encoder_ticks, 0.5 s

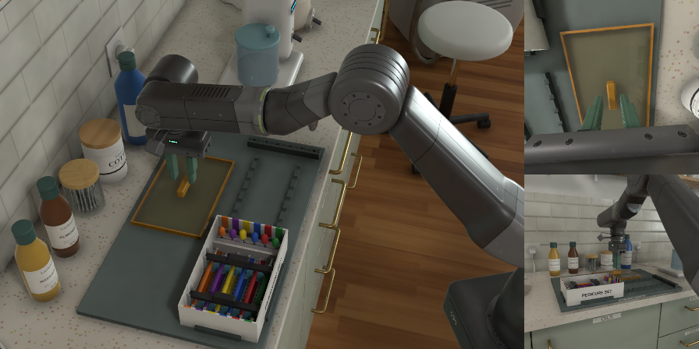R joints 29 59 41 0 80 -93, 630 -394 66, -1 0 -100, 89 -45 -1, 26. Torso joints 441. Base. Camera 664 570 1007, -14 -70 -70, -98 19 0
2381,2722,2516,2047,2957,995,26,441,0,0,2048

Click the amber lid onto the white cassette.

2382,2732,2533,2049,2925,994,26,441,0,0,2048
